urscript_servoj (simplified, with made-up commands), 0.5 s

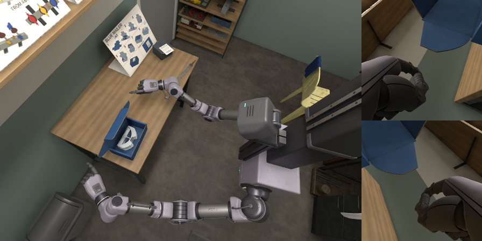R joints 35 14 91 45 -46 -52, 742 -288 954, 79 2 -61, 48 59 65, 0, tips 33 78 94, 26 110 122, 5 40 64, -11 38 59, -27 36 54. L joints 51 14 62 71 -49 -84, 808 266 949, 80 -18 -57, -31 70 -65, 0, tips 33 -78 94, 26 -110 121, 5 -40 64, -11 -37 59, -27 -37 54. Torso joints 316. Base. Camera 421 304 1940, 1 -43 -90, -97 -24 10
right: servoj([0.6113, 0.2446, 1.5836, 0.7827, -0.8059, -0.9100])
right: rq_move(255)
right: set_thumb([0.033, 0.078, 0.094])
right: set_index([0.026, 0.110, 0.122])
right: set_middle([0.005, 0.040, 0.064])
right: set_ring([-0.011, 0.038, 0.059])
right: set_little([-0.027, 0.036, 0.054])
left: servoj([0.8924, 0.2518, 1.0869, 1.2384, -0.8598, -1.4589])
left: rq_move(255)
left: set_thumb([0.033, -0.078, 0.094])
left: set_index([0.026, -0.110, 0.121])
left: set_middle([0.005, -0.040, 0.064])
left: set_ring([-0.011, -0.037, 0.059])
left: set_little([-0.027, -0.037, 0.054])
set_torso([0.316])
set_base([0.000, 0.000, 0.0000])

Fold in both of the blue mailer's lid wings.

right: servoj([0.6009, 0.1529, 1.5827, 0.7034, -0.7667, -0.9785])
right: set_little([-0.027, 0.037, 0.054])
left: servoj([0.8475, 0.1761, 1.1807, 1.1186, -0.8411, -1.3782])
left: rq_move(254)
